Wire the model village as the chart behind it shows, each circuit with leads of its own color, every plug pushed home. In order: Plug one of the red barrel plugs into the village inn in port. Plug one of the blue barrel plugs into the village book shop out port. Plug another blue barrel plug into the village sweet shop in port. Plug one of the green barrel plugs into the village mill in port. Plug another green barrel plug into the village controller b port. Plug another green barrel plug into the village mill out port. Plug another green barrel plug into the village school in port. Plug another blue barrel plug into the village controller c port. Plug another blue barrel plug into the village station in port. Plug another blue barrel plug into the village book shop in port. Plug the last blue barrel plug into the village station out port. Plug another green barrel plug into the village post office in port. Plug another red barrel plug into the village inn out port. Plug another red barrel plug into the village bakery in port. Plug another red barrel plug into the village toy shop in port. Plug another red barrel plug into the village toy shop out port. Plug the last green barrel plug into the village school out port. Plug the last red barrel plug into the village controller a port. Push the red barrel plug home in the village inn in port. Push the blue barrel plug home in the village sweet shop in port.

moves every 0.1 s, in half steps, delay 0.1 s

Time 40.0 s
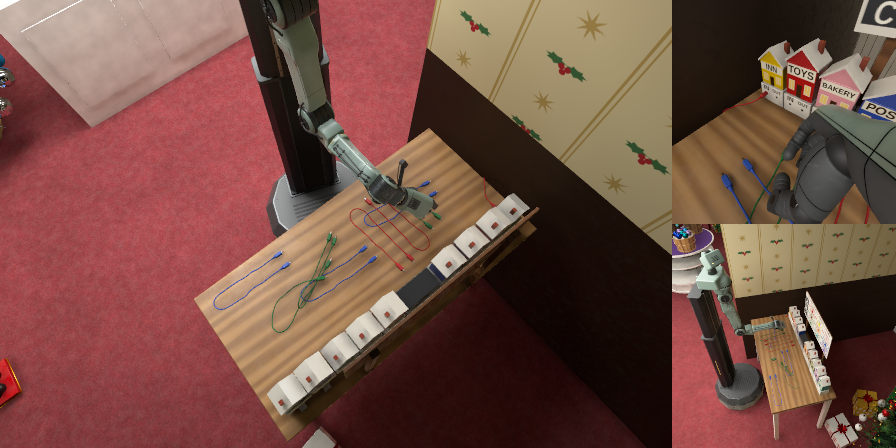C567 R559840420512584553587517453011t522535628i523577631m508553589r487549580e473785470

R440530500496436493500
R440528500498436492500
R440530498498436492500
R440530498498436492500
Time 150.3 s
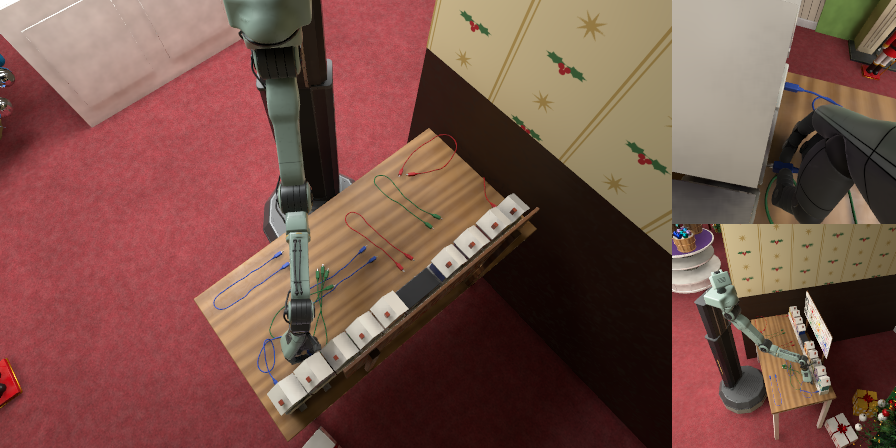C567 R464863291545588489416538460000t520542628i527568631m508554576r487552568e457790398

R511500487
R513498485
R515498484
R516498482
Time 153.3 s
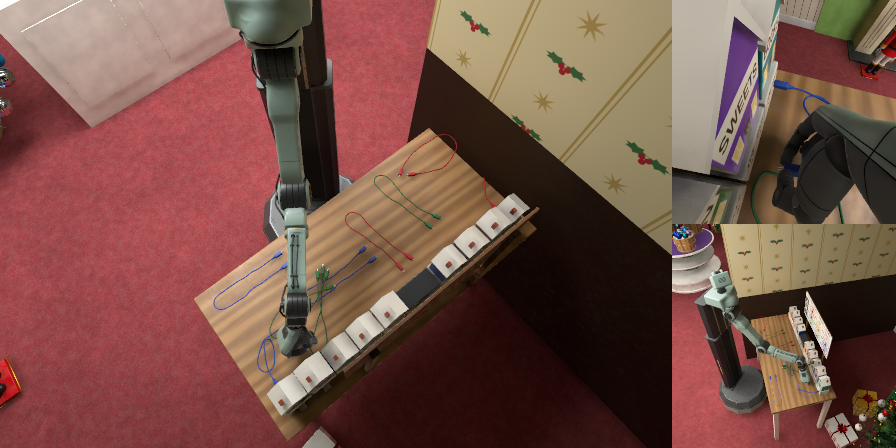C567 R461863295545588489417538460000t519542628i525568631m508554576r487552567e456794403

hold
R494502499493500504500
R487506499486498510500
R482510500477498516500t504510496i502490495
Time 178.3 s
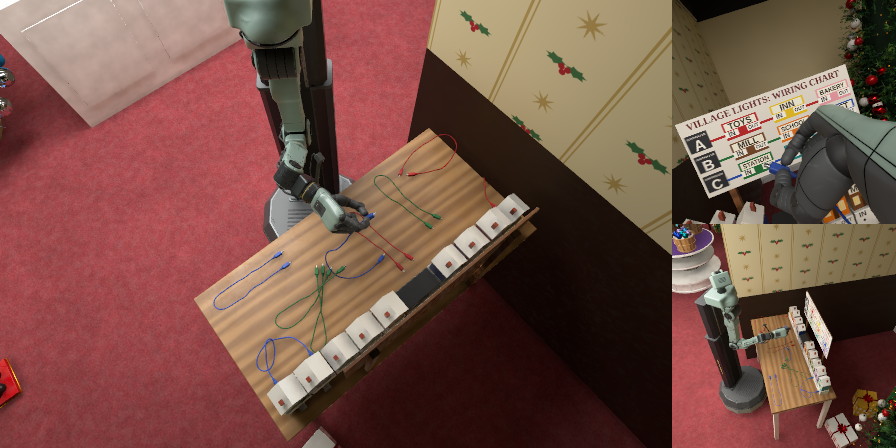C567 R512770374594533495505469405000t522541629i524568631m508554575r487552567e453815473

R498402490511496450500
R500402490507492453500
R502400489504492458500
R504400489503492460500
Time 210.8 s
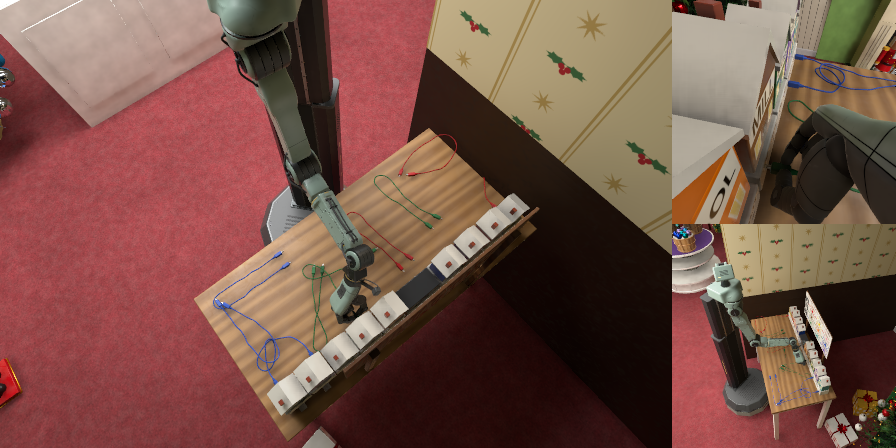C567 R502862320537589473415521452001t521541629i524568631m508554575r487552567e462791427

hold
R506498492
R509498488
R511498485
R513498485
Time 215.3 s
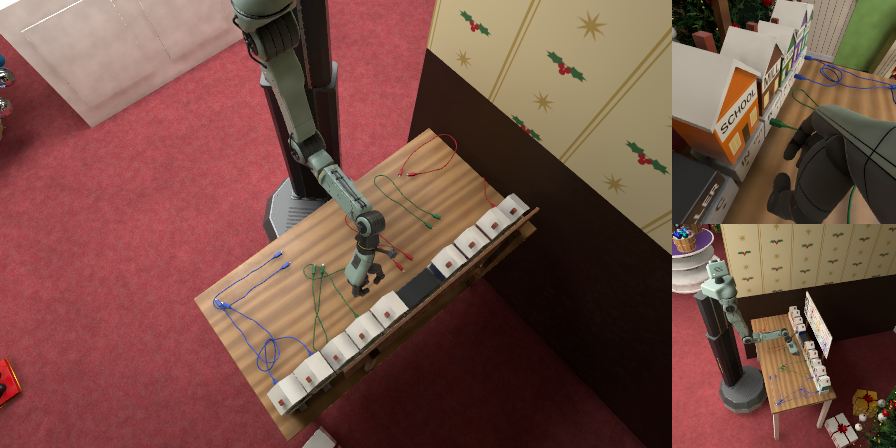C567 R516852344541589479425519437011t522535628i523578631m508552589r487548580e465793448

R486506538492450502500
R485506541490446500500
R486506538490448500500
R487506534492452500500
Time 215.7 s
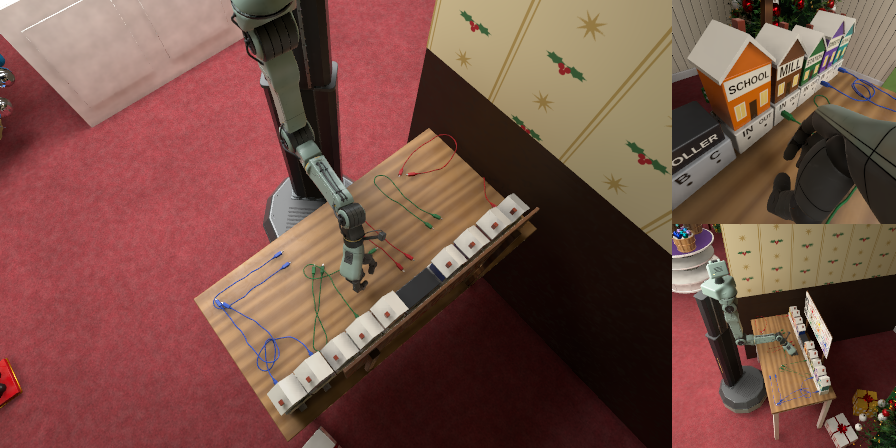C567 R513853353545589490455513412011t522535628i523578631m508552589r487548580e456795459

R489506531494454499500
R488506529493458497500
R488506529493460497500
R488506529493460497500
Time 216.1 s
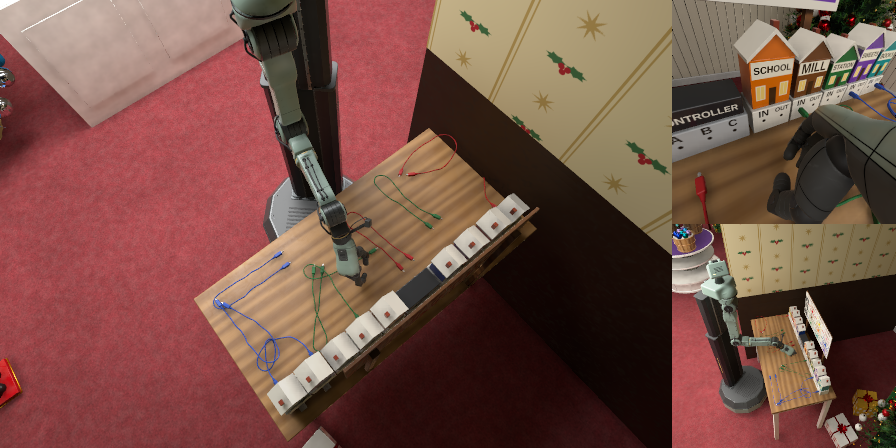C567 R511854360547588501487508401011t522535628i523578631m508552589r487548580e451795468

R490506529495460497500
R490506527495460497500
R490508529495458497500
R490508529495458497500
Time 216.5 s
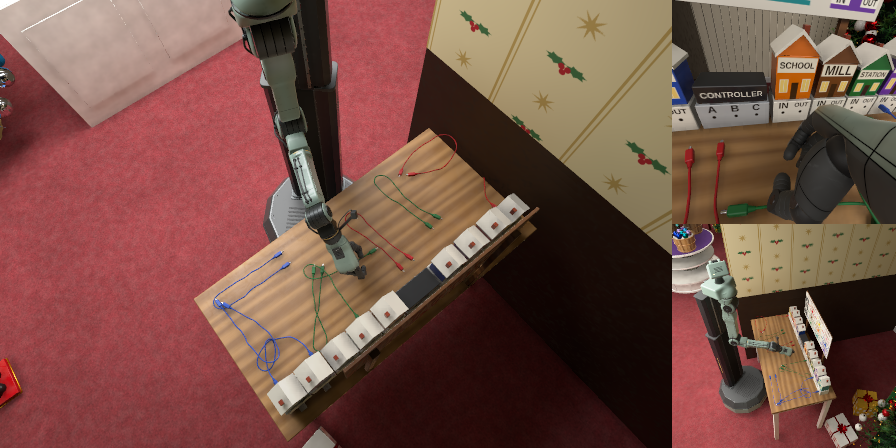C567 R509856367546588512518504402011t522535628i523578631m508552589r487548580e451795471

R491504525495464497500
R494502518497474497500
R496502509500486498500
hold
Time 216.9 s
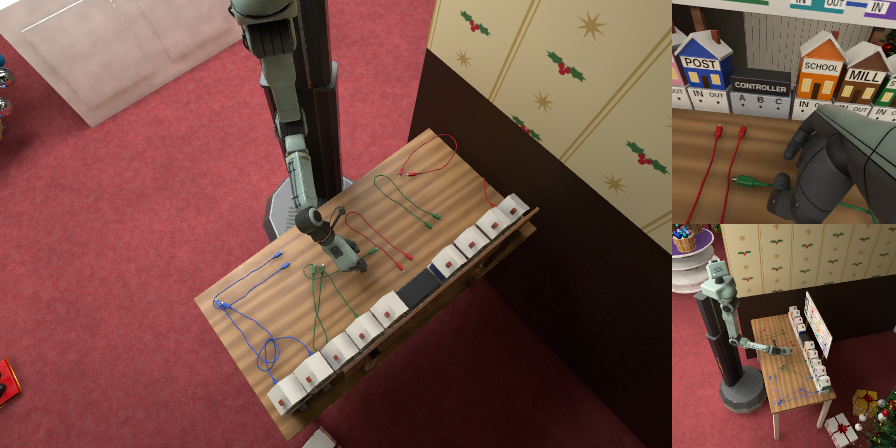C567 R507857372544587520541500409011t522535628i523578631m508552589r487548580e451795470

hold
R502500500500500500500
R507506504
R515512511
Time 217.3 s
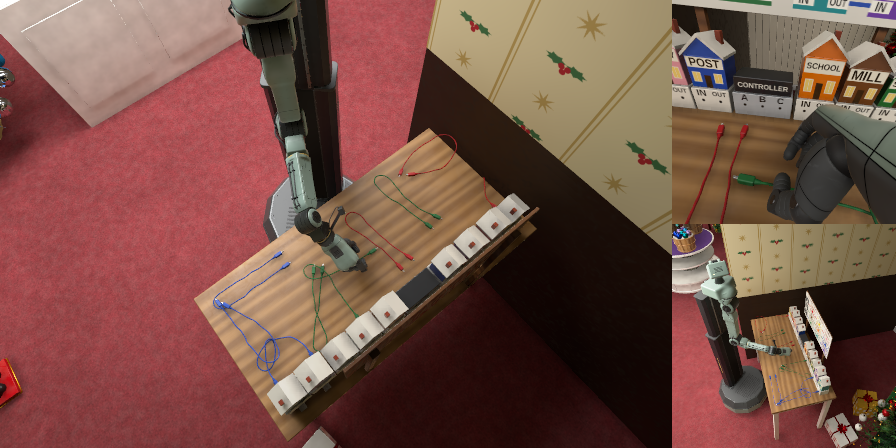C567 R508857372544587520542500409011t522535628i523578631m508552589r487548580e451795470

R527522518
R536528522
R537532524
R530532522
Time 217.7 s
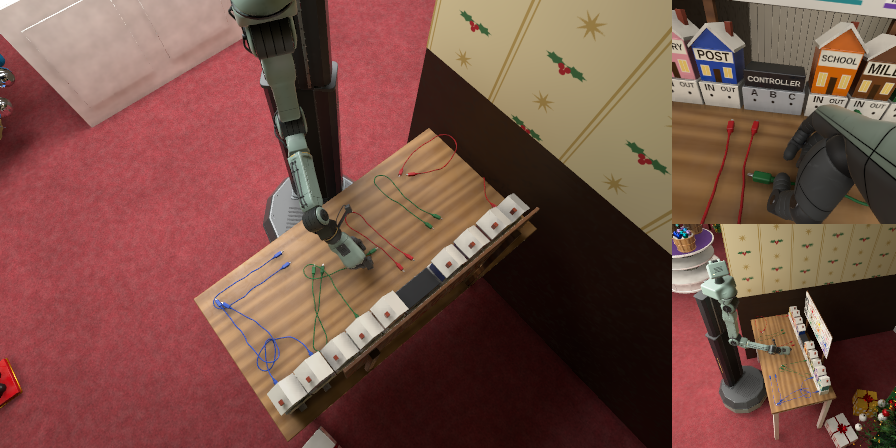C567 R514862376544587520542500409011t522535628i523578631m508552589r487548580e451795471

R520528516
R512524509
R507518504
R502512501
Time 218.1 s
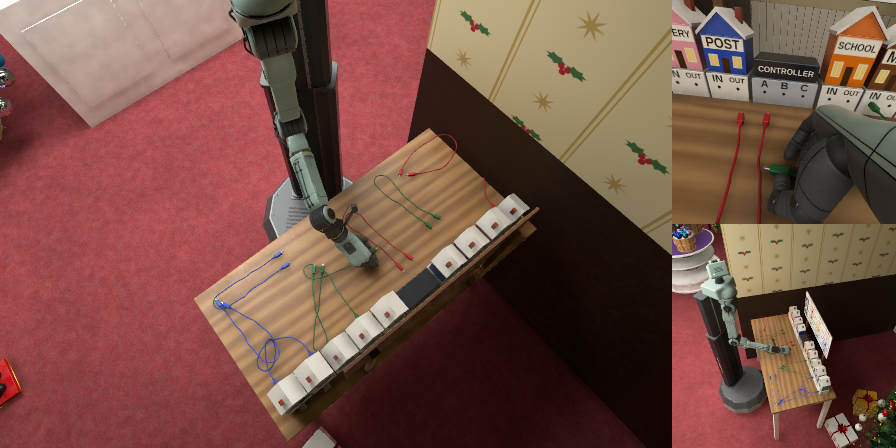C567 R518868379544587520542500409011t522535628i523578631m508552589r487548580e450795471

hold
R500502500
R500500500
hold
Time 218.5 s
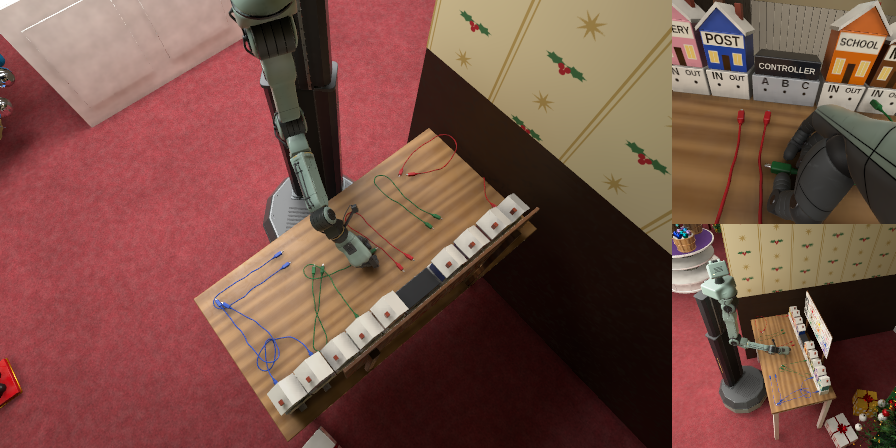C567 R518869379544587520542500409011t522535628i523578631m508552589r487548580e450795471

Rt500501501i500498500
Rt500504501i501495500
Rt500504500i501495500
Ri501495500
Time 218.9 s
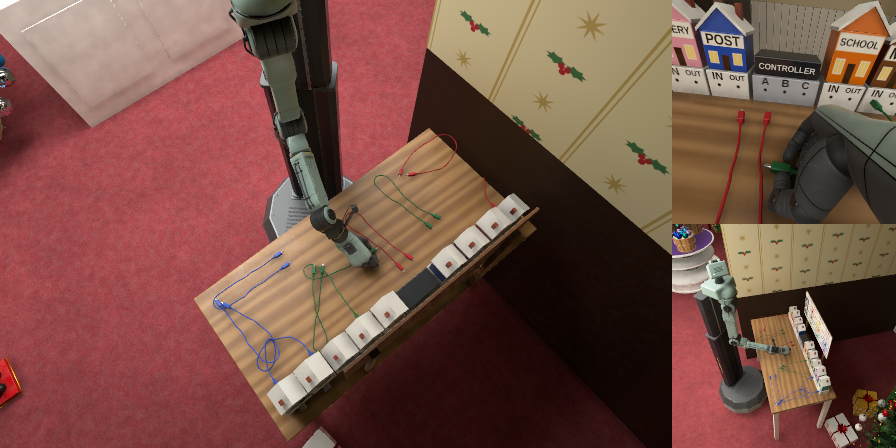C567 R518869379544587520542500409007t522537629i524575631m508552589r487548580e450795471

Rt500502500i500495500
Ri500495500
Rt500502500i501495500
Rt500501498i501497498
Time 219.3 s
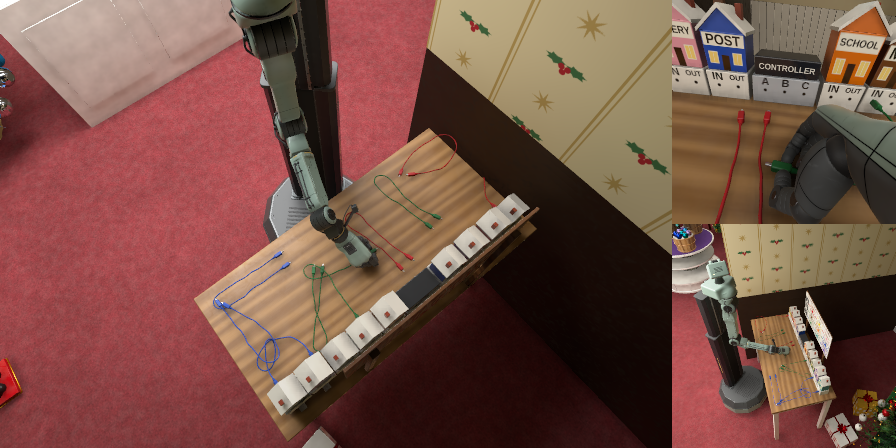C567 R518869379544587520542500409002t522540629i524569631m508552589r487548580e450795471

Rt501509495i502490494m500500498r500500497
Rt502516492i503484491m500500496r500500496
R500498500t502518492i503483491
R500492500m500500496r500500496
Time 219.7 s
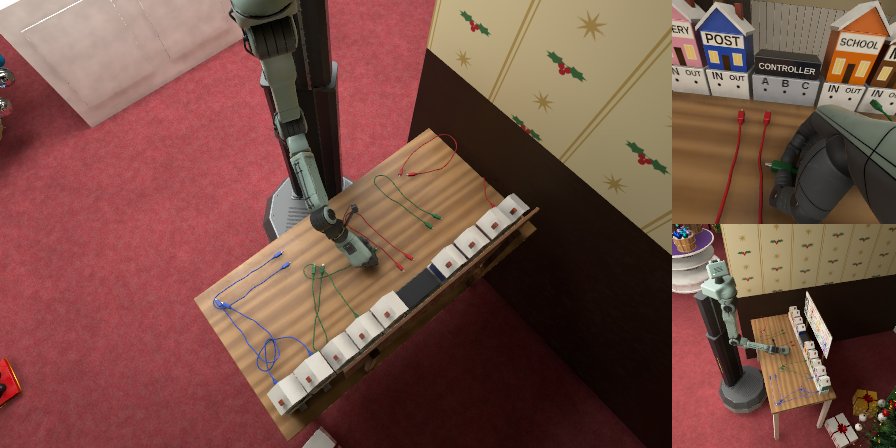C567 R518869379544587520542500409000t522541628i524567631m508553586r487548577e450795471

R500484500m500500496
R500470500i503483489m500500496r500500497
R500456500500502500500m500500496r500501497
R502446500504510499500
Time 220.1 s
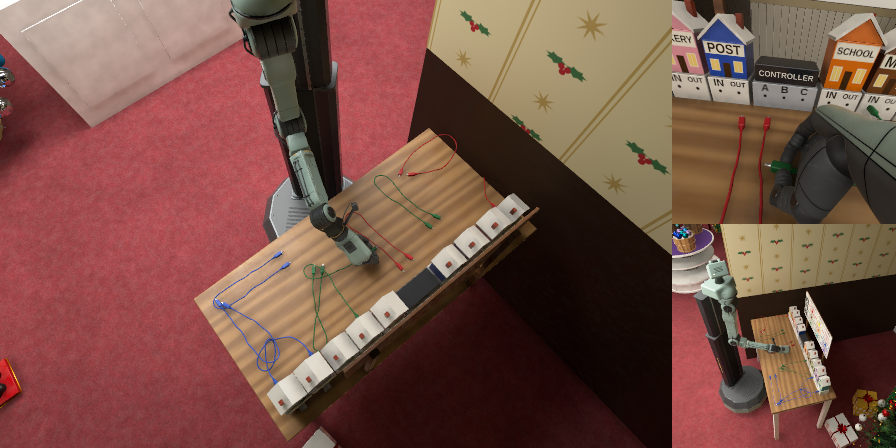C567 R518863379544587520541500409000t523541629i526568631m508553581r487549573e450795473

R503438497507520496500t502517491i502483489m500500496r500501497
R505438497509530494500
R505442497510538491500m500501497r500501497
R507442494510540489500
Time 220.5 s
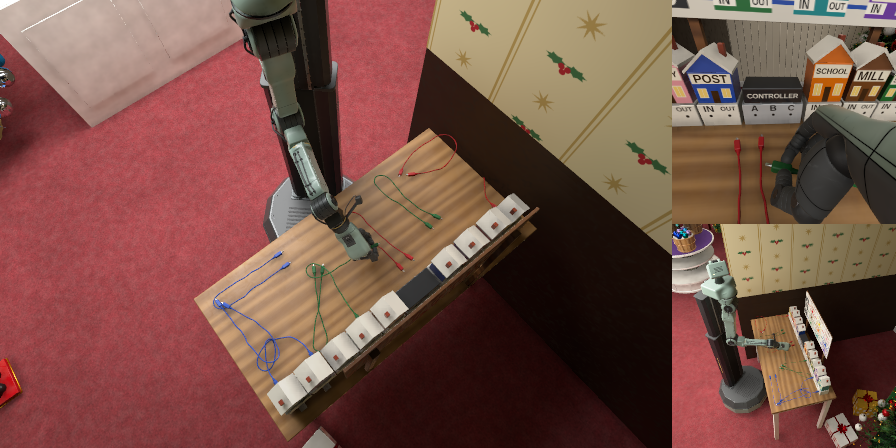C567 R519851379550585516524504403000t521541629i524568632m508553577r487550570e448794477

R507446496508540490500
R507446496508538490500r500502499
R507448496509538488500
R507448496507540488500
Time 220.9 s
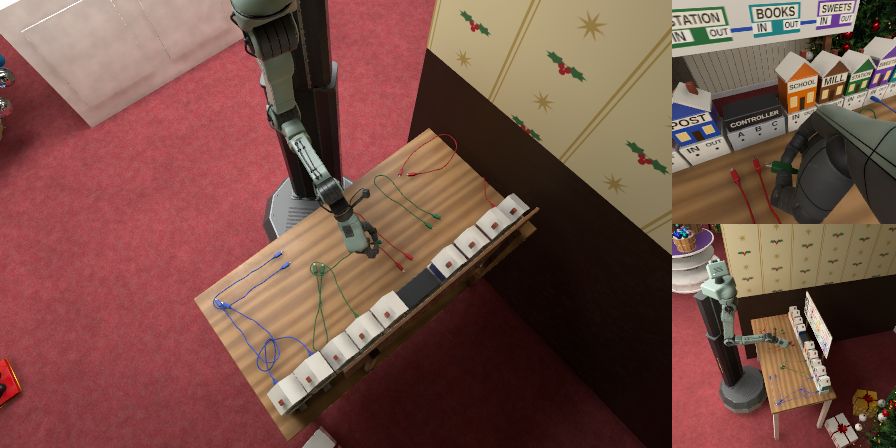C567 R521838377560580504494510401000t521541629i524568632m508554576r487551568e444794481

R509446496507540488500
R510446498507542486500
R510444498505542486500
R510442498503542485500
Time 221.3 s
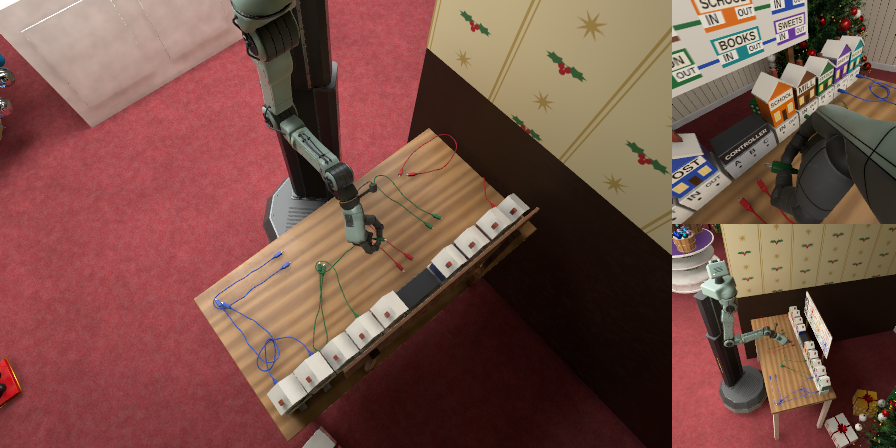C567 R523824376567573485461517410000t521541629i524568632m508554576r487552567e441794480

R510440498502546483500
R512438497502548483500
R515442494501548485500
R517456494501546487500
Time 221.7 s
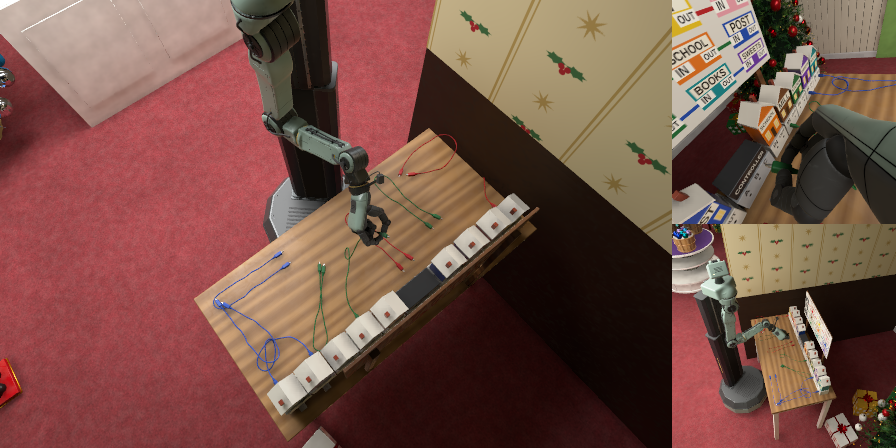C567 R525812374567565464437524426000t521541629i524568632m508554576r487552567e441794475

R519484492505540495500
R521528485510528506500
R522566480513516513500
R519594477517508519500
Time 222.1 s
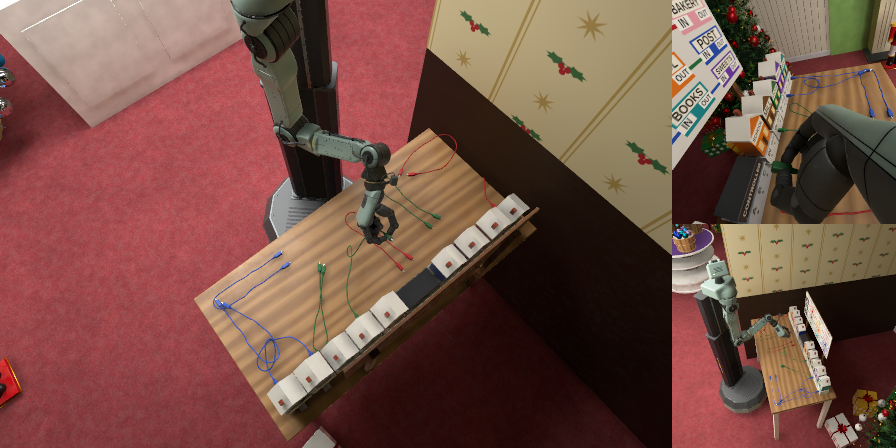C567 R529812371556566450420527446000t521541629i524568632m508554576r487552567e451795466

R517608477518502523500
R517610477520500522500
R518608479519498518500
R518604479518498514500
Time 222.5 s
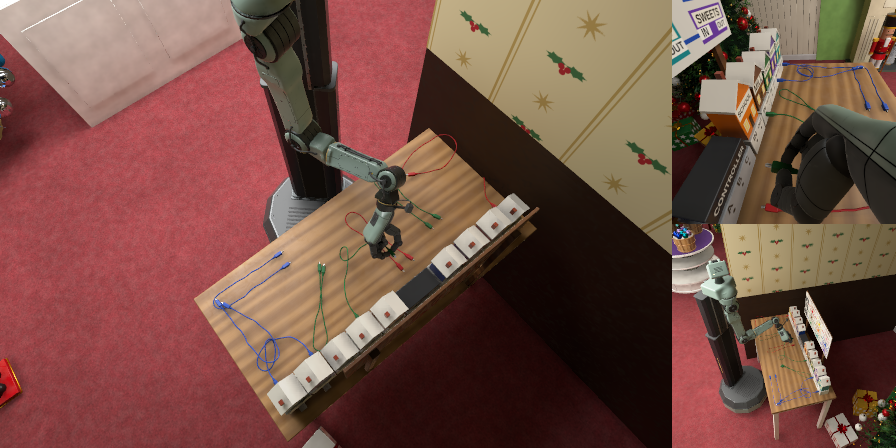C567 R532836366543580459415520451000t521541629i524568632m508554576r487552567e461795459

R514594480517498510500
R516578480514496505500
R517562477509496502500
R517542475
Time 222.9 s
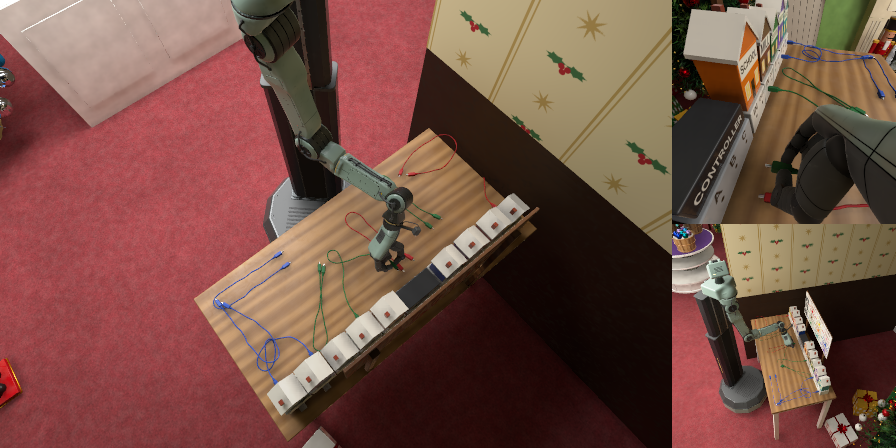C567 R536856362539587468415520451000t521541629i524568632m508554576r487552567e470793452

R517528477502500501500
R513516485
R506508492
R503504497
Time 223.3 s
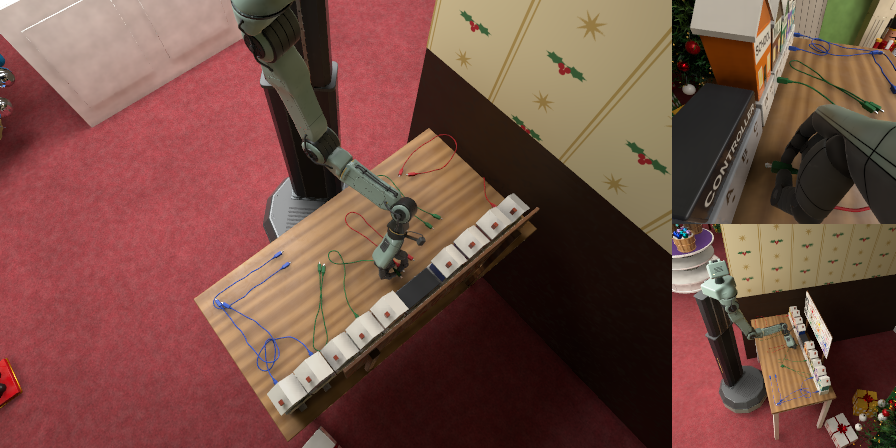C567 R539862358538588470415520452000t521541629i524568632m508554576r487552567e476790446

hold
hold
R503498495
R507498488502498501500
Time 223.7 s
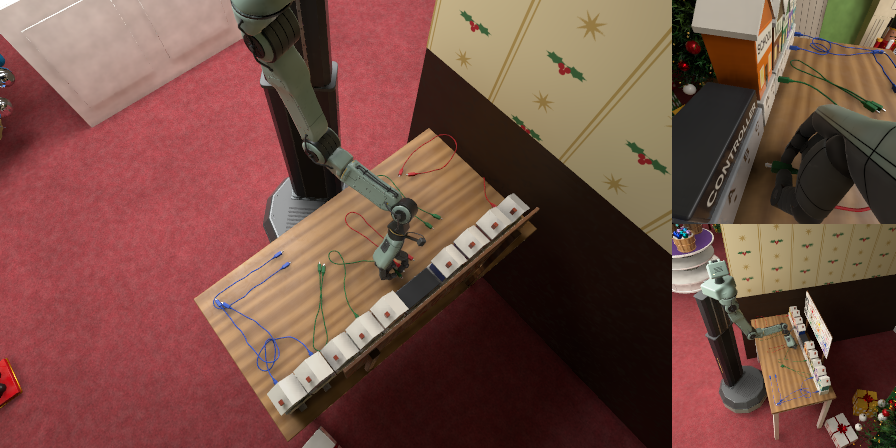C567 R539863357538588470415520452000t521541629i524568632m508554576r487552567e477790446

R511498485505498503500
R511498485505500503500
R509498486
R507500488
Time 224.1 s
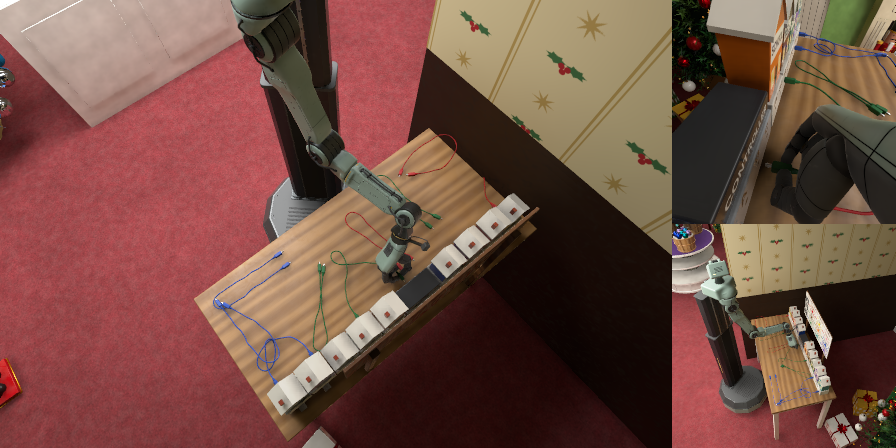C567 R542862354536589473415520452000t521541629i524568632m508554576r487552567e480789442

R506500490
R506498492
R506498492
R506498492
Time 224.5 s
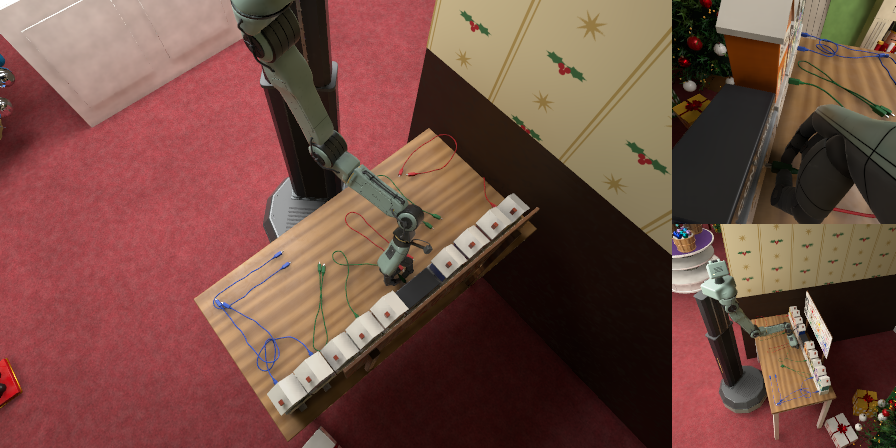C567 R543862352536589473415520452000t521541628i524568632m508554576r487552567e482787440

R504498493
hold
hold
R508498492
R509498488
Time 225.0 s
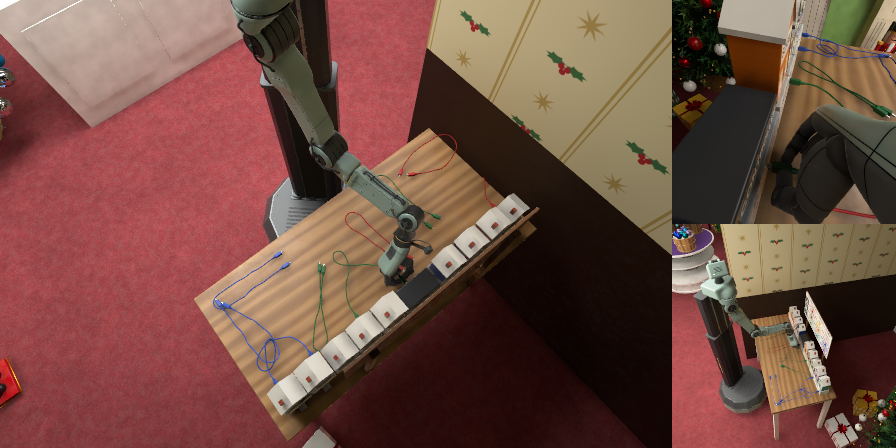C567 R543862352536589473415520452000t521541628i524568632m508554576r487552567e483787440

R511498487
R513498485
R515498484t506517492
R514496482
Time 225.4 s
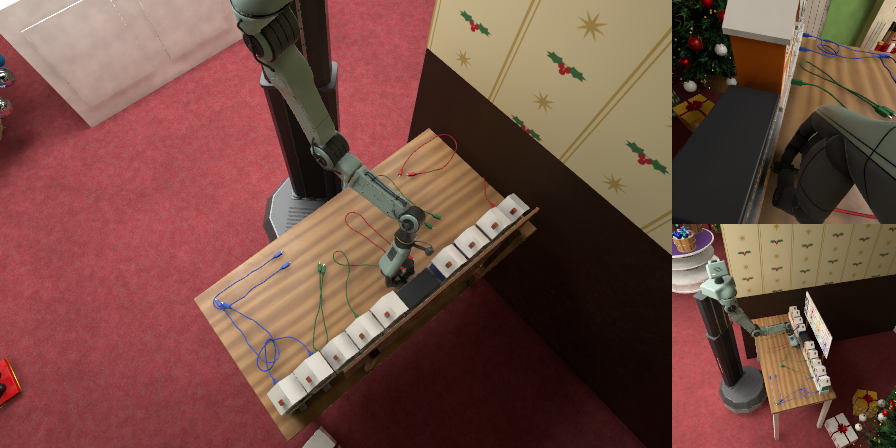C567 R544863351536589473415520452000t519542628i524568632m508554576r487552567e484786438

hold
Rt506517492
R510498489
hold
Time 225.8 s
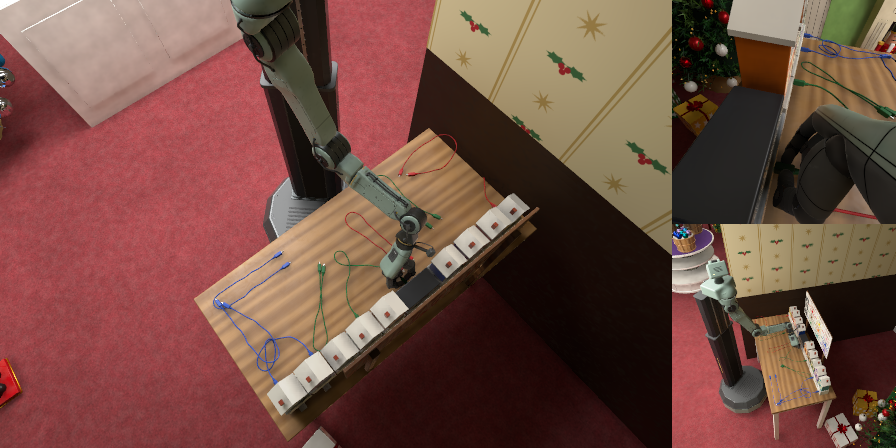C567 R545862350536589473415520452000t519542628i524568632m508554576r487552567e485786438

R508498490t504513494i503487492
R505498495t501504498i501495497
R502498500t500499500i499500500
R500498500i499501500
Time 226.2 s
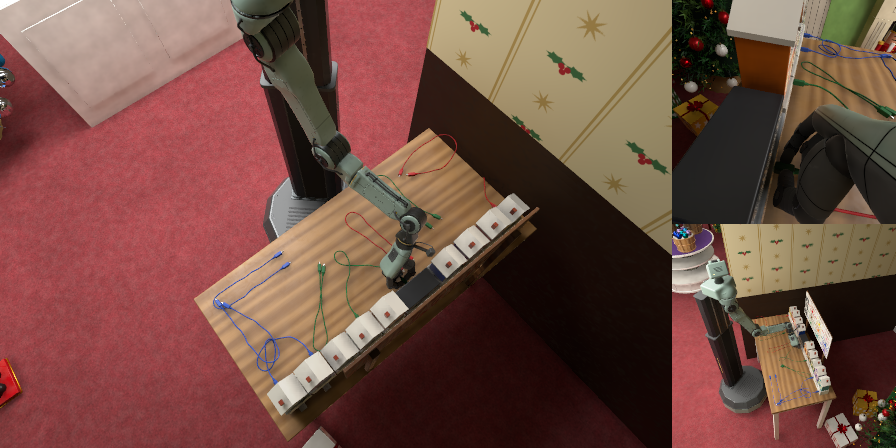C567 R545862350536589472415520452000t519542628i525568632m508554576r487552567e485786438

R500496500t500499500
R499492502t501499500i500501500
R495484503t501497500i500503500
R487472507t502493501i499509499m500499504r500498503
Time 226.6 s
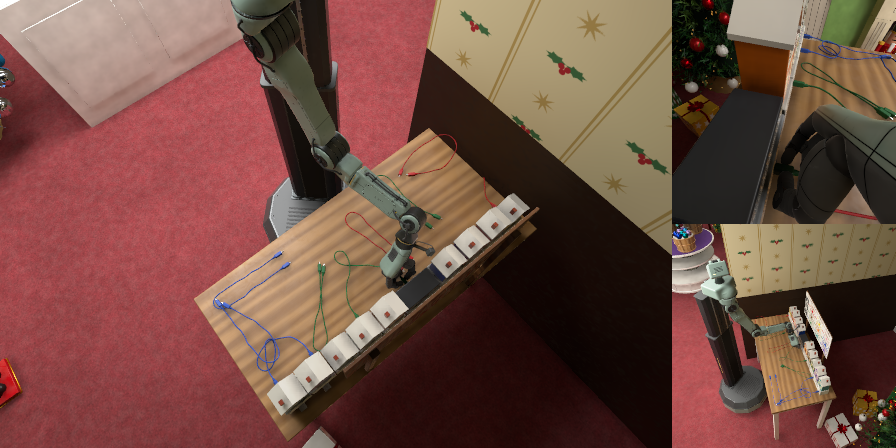C567 R544861350537589472415520452003t519540628i524570632m508554576r487552567e484786438

R478464511500498502500t502494500m500499508r500497507
R461466509499492504500t502498500i499505499m500498509r500497508
R449472504499486504500t502501500m500500507r500498508
R463484500499490502500m500500506
